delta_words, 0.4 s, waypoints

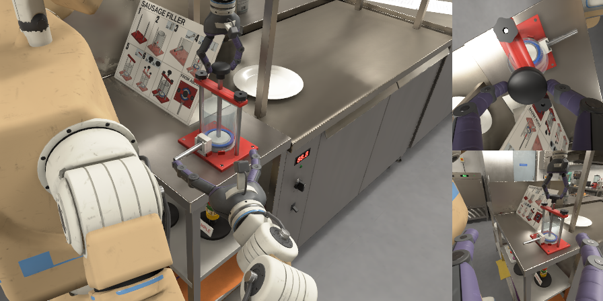R 3 500 600, -31 7 95, 95 3 31, 126, tips 0 -74 146, 0 74 147. L 5 514 1004, 0 100 1, -93 0 -38, 47, tips 0 32 146, 0 -32 147. Base. Camera 778, 2 62 78, 100 -4 0

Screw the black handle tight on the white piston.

R right 0 tipaway 0i500500500 L near 1 cw 54 close 17t500486497i500523495 B500500500
